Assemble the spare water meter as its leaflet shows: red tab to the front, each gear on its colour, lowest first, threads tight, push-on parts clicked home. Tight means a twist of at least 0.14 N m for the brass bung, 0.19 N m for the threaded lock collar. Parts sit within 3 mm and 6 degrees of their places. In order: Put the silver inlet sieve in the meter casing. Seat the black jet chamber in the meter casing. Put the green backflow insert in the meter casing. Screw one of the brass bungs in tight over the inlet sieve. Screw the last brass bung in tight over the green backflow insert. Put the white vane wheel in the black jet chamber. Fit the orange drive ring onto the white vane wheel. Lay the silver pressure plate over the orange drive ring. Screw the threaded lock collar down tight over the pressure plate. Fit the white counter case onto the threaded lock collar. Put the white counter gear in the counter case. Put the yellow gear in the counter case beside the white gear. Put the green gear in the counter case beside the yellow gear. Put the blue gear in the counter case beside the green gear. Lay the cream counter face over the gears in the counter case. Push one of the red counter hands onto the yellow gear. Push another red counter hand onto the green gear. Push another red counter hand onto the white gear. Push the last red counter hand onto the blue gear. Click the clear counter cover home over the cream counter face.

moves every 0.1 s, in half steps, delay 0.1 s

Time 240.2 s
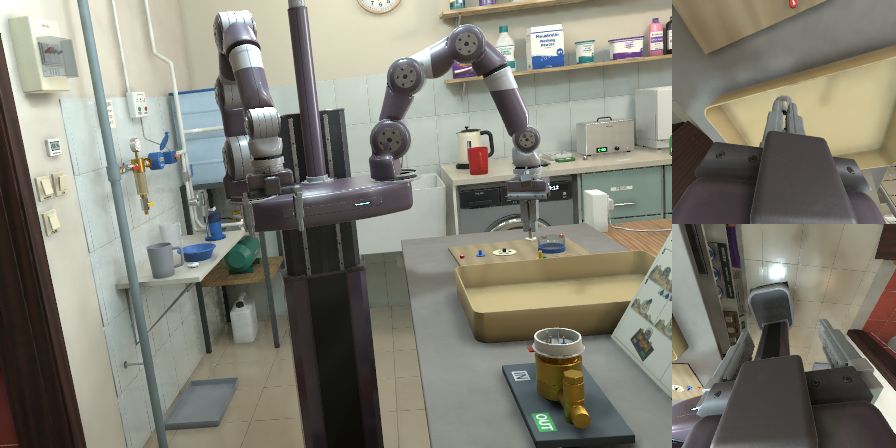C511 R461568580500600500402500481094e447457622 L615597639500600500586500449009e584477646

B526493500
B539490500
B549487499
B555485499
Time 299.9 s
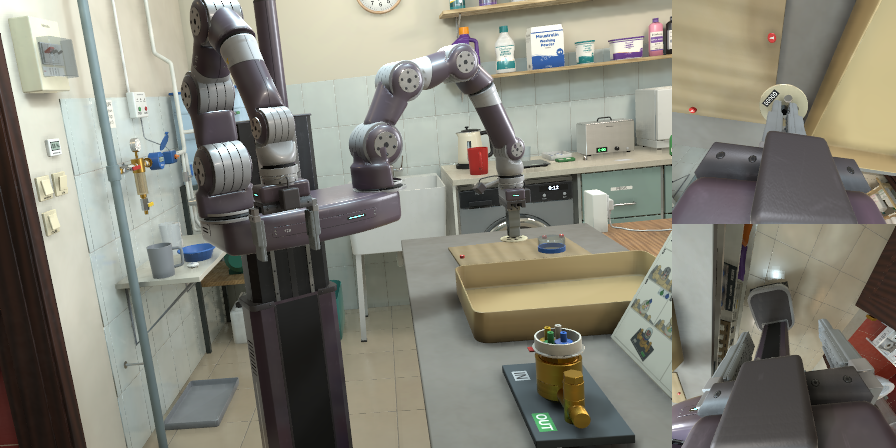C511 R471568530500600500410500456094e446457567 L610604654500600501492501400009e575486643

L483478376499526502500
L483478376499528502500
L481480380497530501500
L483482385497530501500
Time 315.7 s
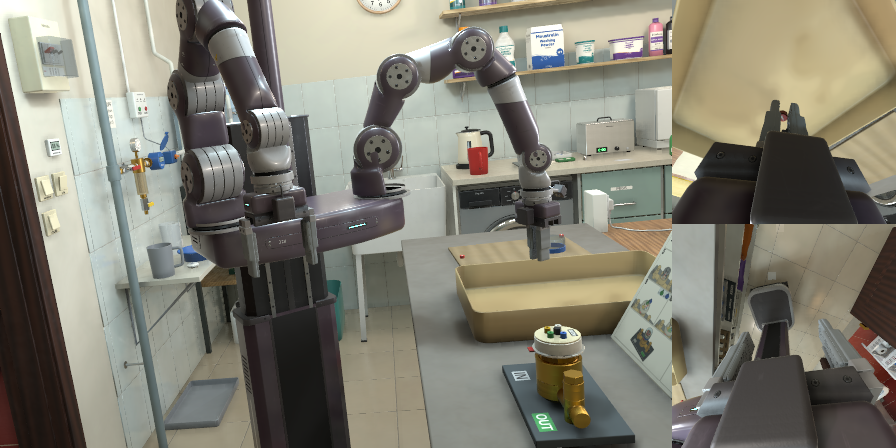C511 R470568505500600500410500456094e445457542 L604602588500600501464499593014e573482592

L456484371497550501500
L457484370497550501500
L457484370497550501500
L456484371497550501500
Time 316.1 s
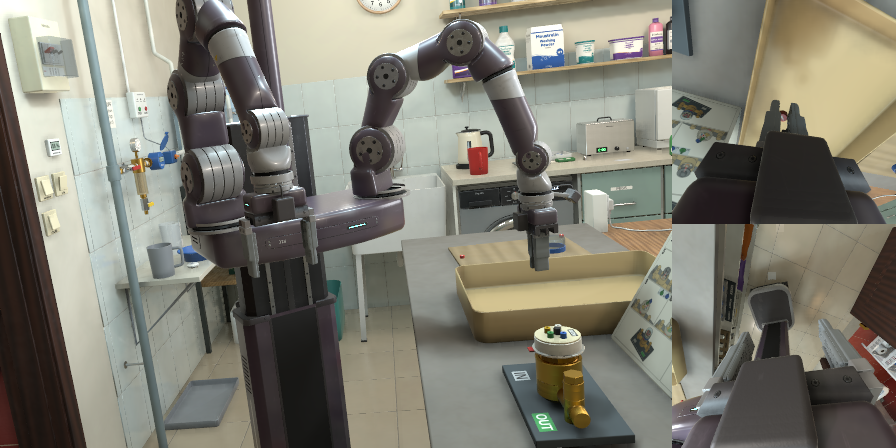C511 R470568505500600500410500456094e445457542 L595599560501600501500499600014e565480575

L458484372496548503500
L458484372496544503500
L457482370497542501500
L456482371497540501500
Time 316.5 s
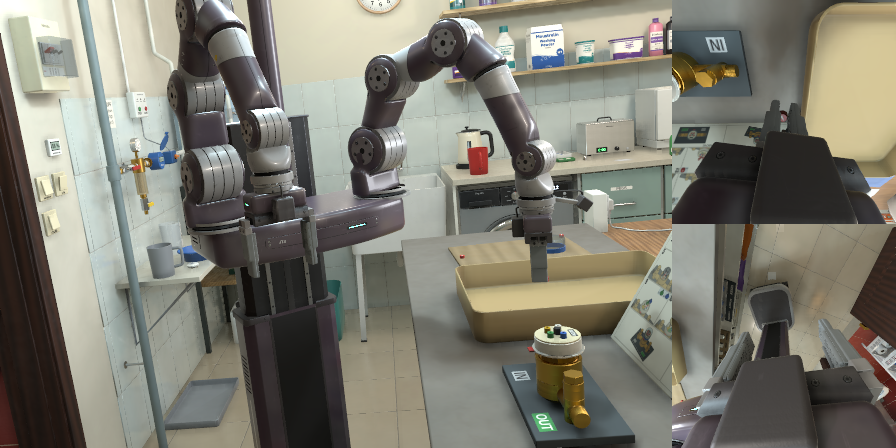C511 R470568505500600500410500456094e445457542 L586596532501600501533499594014e558481560

L456482371497538501500
L459484371497536501500
L460486373497532501500
L461490380497526501500
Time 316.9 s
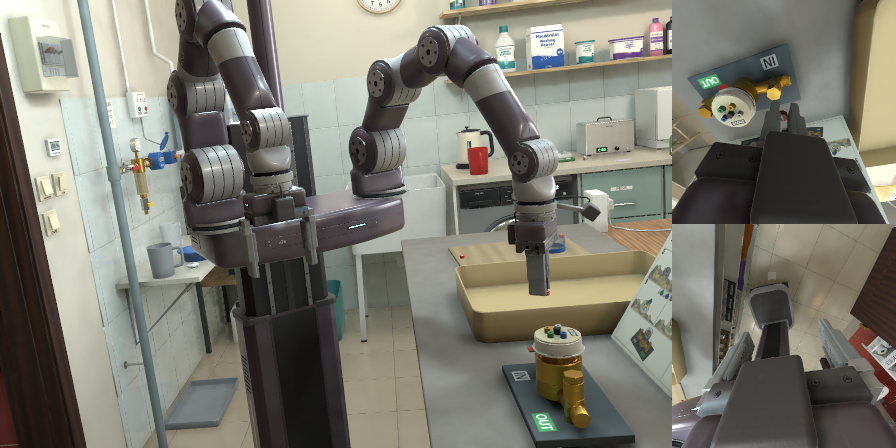C511 R470568504500600500410500456094e445457542 L577593505501600501557499582014e551486547

L469504407497520501500
L479518440497512501500
L488516471497506501500
hold
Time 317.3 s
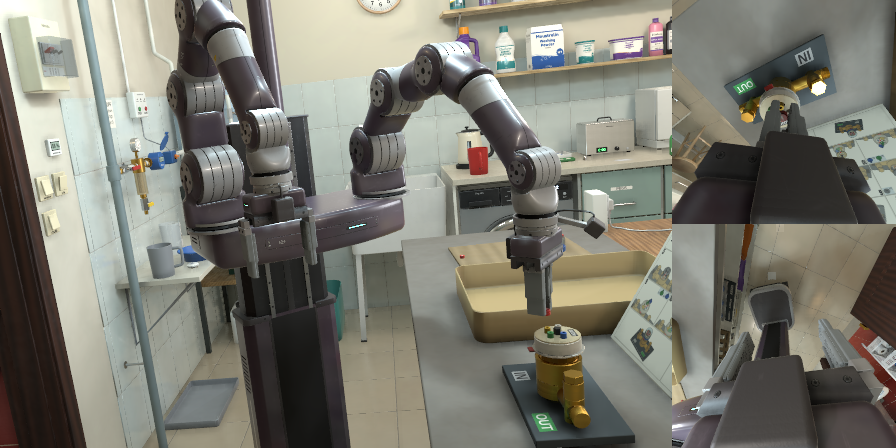C511 R470568504500600500410500456094e445457542 L572596490500600501565500576014e549493539

hold
hold
L500498500
hold
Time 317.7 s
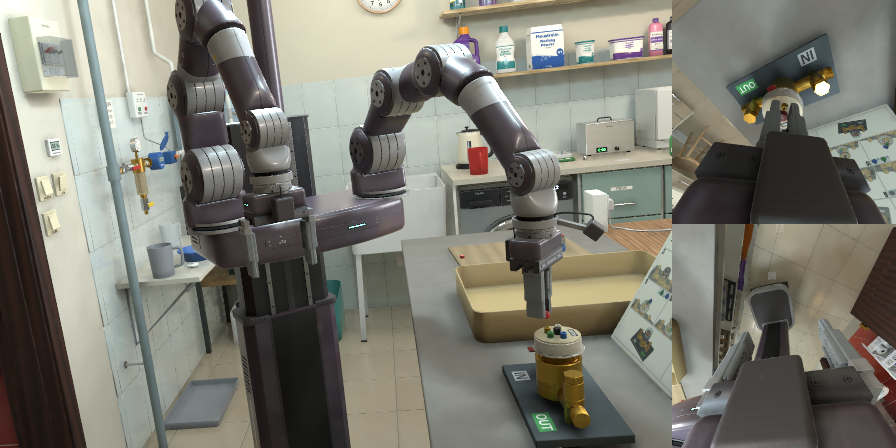C511 R470568505500600500410500456094e445457542 L572596490500600500565500576014e549493539

hold
hold
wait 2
L500498504
hold
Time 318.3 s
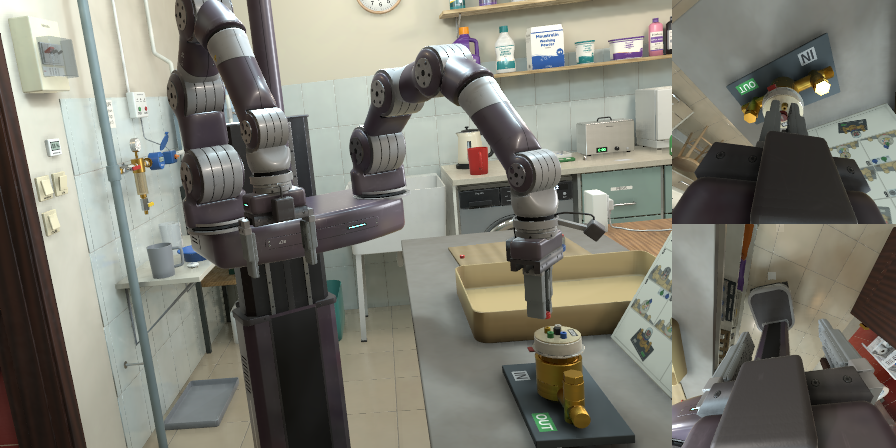C511 R470568504500600500410500456094e445457542 L572596490500600500565500576014e549493539

hold
L498498504
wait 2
L499504502
L501510503
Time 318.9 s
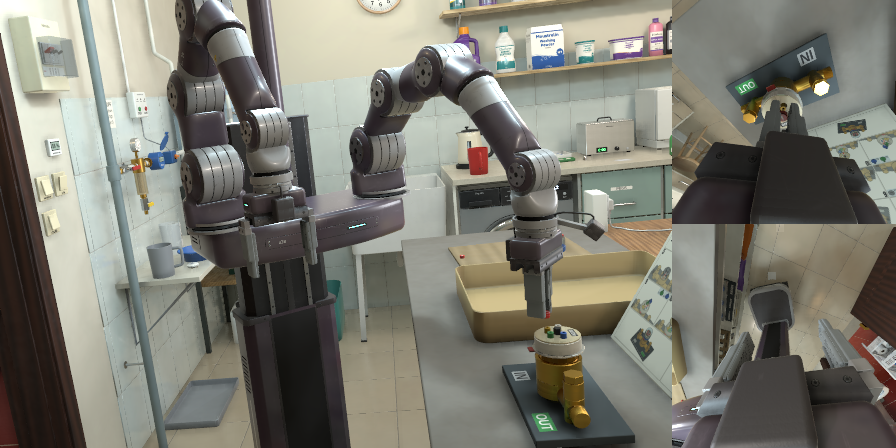C511 R470568504500600500410500456094e445457542 L572596491500600500565500576014e549493539

L501510503
L501510503
L501510503
L499508502
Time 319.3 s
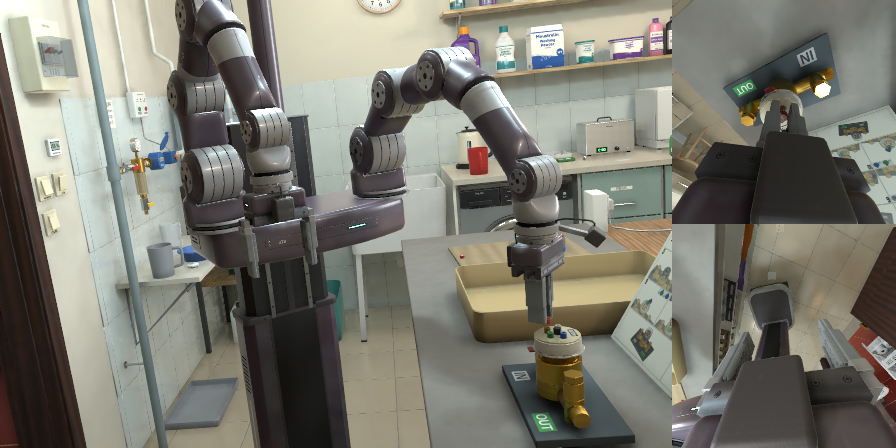C511 R470568504500600500410500456094e445457542 L572599491500600500565500576014e550495538

L499506502
L499504502
L499504502
L499504502
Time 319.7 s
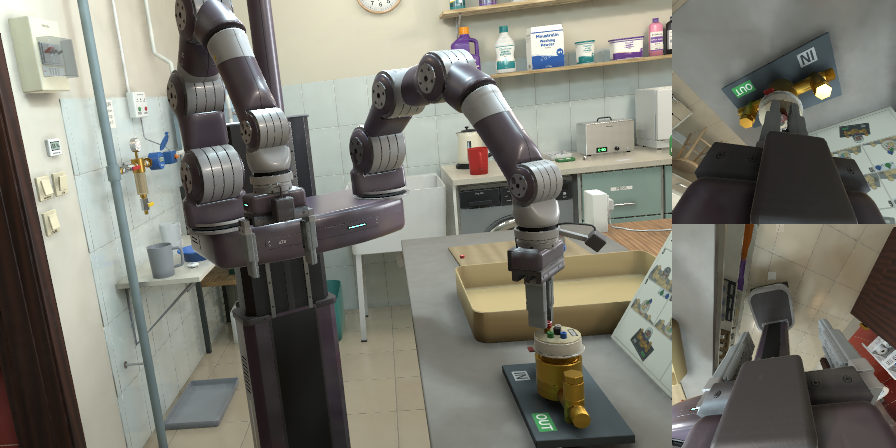C511 R470568504500600500410500456094e445457542 L572600491500600500565500576014e550496538

hold
hold
hold
L499500502
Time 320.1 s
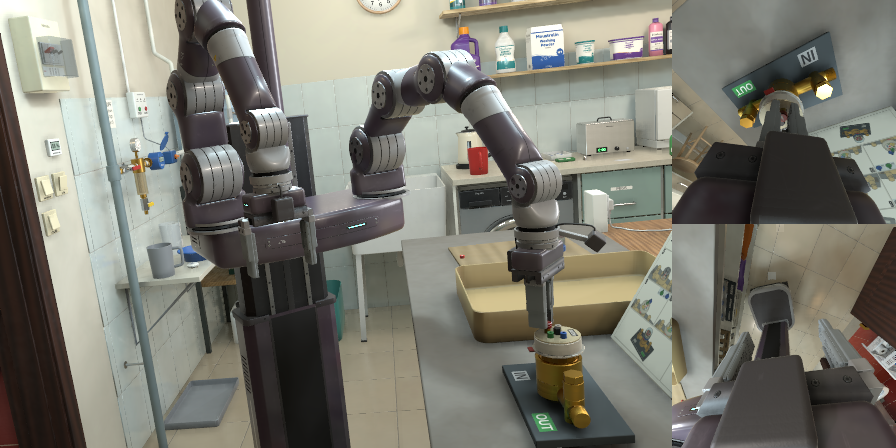C511 R470568504500600500410500456094e445457542 L572600491500600500565500576014e550496538

L499496502
hold
hold
hold
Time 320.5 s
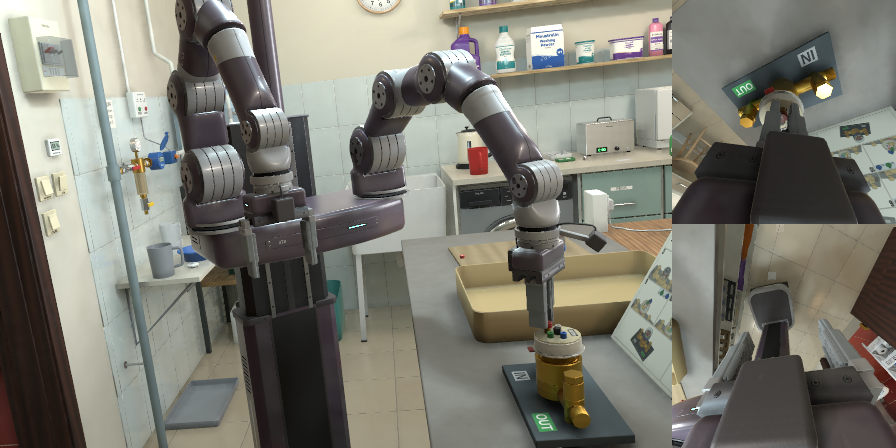C511 R470568504500600500410500456094e445457542 L572600491500600500565500576014e550496538

L498500504
L499502502
L499504502
hold
hold
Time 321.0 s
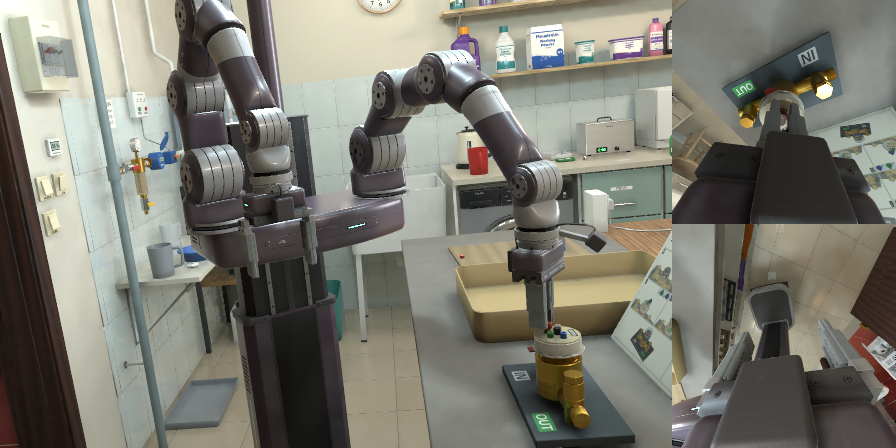C511 R470568505500600500410500456094e445457542 L572600491500600500565500576014e550496538

hold
L498490504
L498478504
L499476502
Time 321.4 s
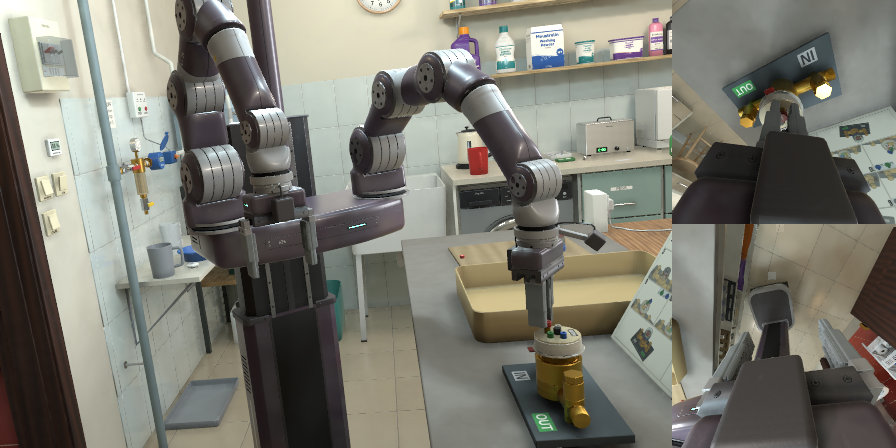C511 R470568504500600500410500456094e445457542 L572599491500600500565500576014e550495539

L499480502
hold
hold
hold
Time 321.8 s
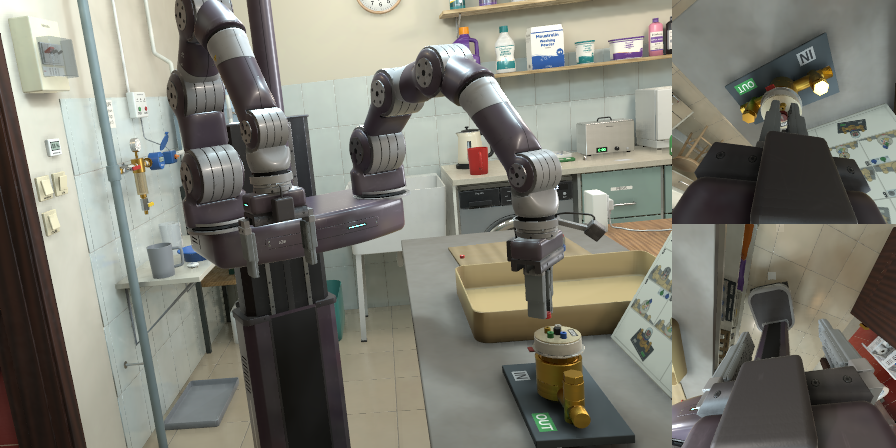C511 R470568504500600500410500456094e445457542 L572596491500600500565500576014e549493539

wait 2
L499502502
L499506502
L499510502
L499510502
